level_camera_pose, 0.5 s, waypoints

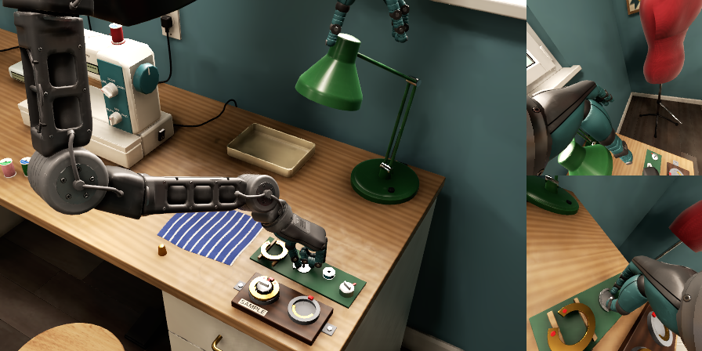R 89 895 850, 0 100 -1, 100 0 -6, 4, tips 15 33 124, 16 60 125, 6 44 74, -10 41 66. L 168 403 881, 4 96 -27, -99 0 -15, 96, tips 15 12 123, 21 -106 124, 4 -106 125, -13 -107 122. Base. Camera 917, 0 62 79, 100 0 0
R522724462500600499600500494004t500500500i500500500m500500500r500500500 L542601470504596473401500485096t500500500i500500500m500500500r500500500 B500500500

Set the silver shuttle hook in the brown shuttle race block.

R522723462500600499600500494005i500501500
